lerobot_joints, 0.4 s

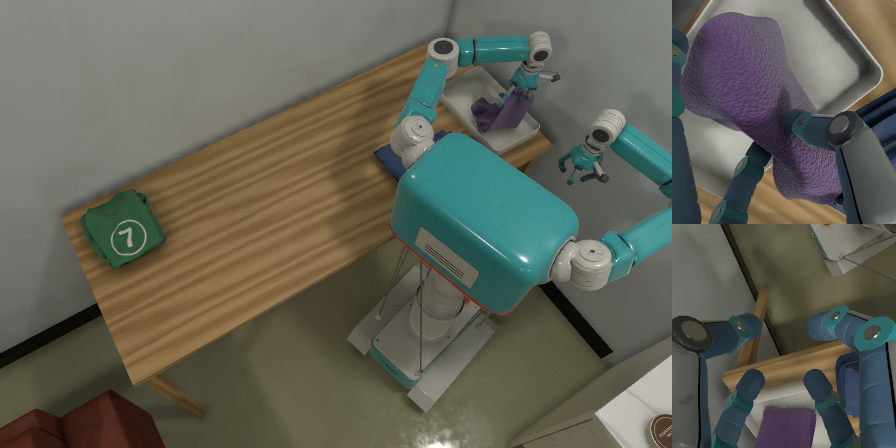R joints 90 43 -57 119 103 -102 -6, 342 -101 1054, 0 0 -100, -19 98 0, 42, tips 0 -28 124, 28 0 123, 0 28 123, -28 0 123. L joints 82 44 -65 76 -92 95 -58, 552 209 967, -1 0 -100, -26 -96 0, 14, tips 0 9 123, 75 0 122, 0 -18 125, -75 0 123. Torso joints 427. Base. Camera -748 -201 2351, 34 33 -88, 69 -72 0
{"right_j1.pos": 89.7, "right_j2.pos": 43.3, "right_j3.pos": -56.8, "right_j4.pos": 118.6, "right_j5.pos": 103.0, "right_j6.pos": -101.9, "right_j7.pos": -5.5, "right_grip.pos": 34, "right_thumb_x.pos": 0.0, "right_thumb_y.pos": -27.6, "right_thumb_z.pos": 123.6, "right_index_x.pos": 28.0, "right_index_y.pos": 0.0, "right_index_z.pos": 123.1, "right_middle_x.pos": 0.0, "right_middle_y.pos": 28.2, "right_middle_z.pos": 123.4, "right_ring_x.pos": -27.9, "right_ring_y.pos": 0.0, "right_ring_z.pos": 123.2, "left_j1.pos": 81.7, "left_j2.pos": 44.3, "left_j3.pos": -65.1, "left_j4.pos": 75.5, "left_j5.pos": -91.8, "left_j6.pos": 94.8, "left_j7.pos": -58.1, "left_grip.pos": 11, "left_thumb_x.pos": 0.0, "left_thumb_y.pos": 9.3, "left_thumb_z.pos": 123.4, "left_index_x.pos": 74.9, "left_index_y.pos": 0.0, "left_index_z.pos": 122.3, "left_middle_x.pos": 0.0, "left_middle_y.pos": -17.8, "left_middle_z.pos": 124.5, "left_ring_x.pos": -74.7, "left_ring_y.pos": 0.0, "left_ring_z.pos": 122.6, "t1.pos": 427.4, "forward.pos": 0.0, "left.pos": 0.0, "turn_left.pos": 0.0}

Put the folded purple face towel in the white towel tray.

{"right_j1.pos": 89.7, "right_j2.pos": 43.3, "right_j3.pos": -56.8, "right_j4.pos": 118.6, "right_j5.pos": 103.0, "right_j6.pos": -101.9, "right_j7.pos": -5.5, "right_grip.pos": 34, "right_thumb_x.pos": 0.0, "right_thumb_y.pos": -27.6, "right_thumb_z.pos": 123.6, "right_index_x.pos": 28.0, "right_index_y.pos": 0.0, "right_index_z.pos": 123.5, "right_middle_x.pos": 0.0, "right_middle_y.pos": 27.5, "right_middle_z.pos": 123.4, "right_ring_x.pos": -27.9, "right_ring_y.pos": 0.0, "right_ring_z.pos": 123.3, "left_j1.pos": 83.4, "left_j2.pos": 46.0, "left_j3.pos": -64.2, "left_j4.pos": 74.6, "left_j5.pos": -90.3, "left_j6.pos": 96.9, "left_j7.pos": -59.8, "left_grip.pos": 9, "left_thumb_x.pos": 0.0, "left_thumb_y.pos": 8.0, "left_thumb_z.pos": 123.2, "left_index_x.pos": 74.8, "left_index_y.pos": 0.0, "left_index_z.pos": 122.3, "left_middle_x.pos": 0.0, "left_middle_y.pos": -16.7, "left_middle_z.pos": 124.1, "left_ring_x.pos": -74.6, "left_ring_y.pos": 0.0, "left_ring_z.pos": 122.6, "t1.pos": 427.4, "forward.pos": 0.0, "left.pos": 0.0, "turn_left.pos": 0.0}
